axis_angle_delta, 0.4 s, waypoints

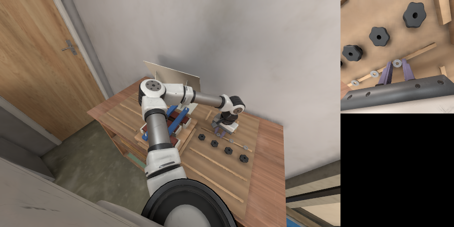R 690 -124 32, 1 0 -100, 50 87 0, 26. Base. Camera 246 26 590, 66 22 -72, 32 -95 0

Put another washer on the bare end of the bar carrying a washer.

position: 0.0 0.0 0.9; rotation: 0.94 0.32 -0.08 0.5; gripper: 1.8
base: 0.0 -0.1 0.0
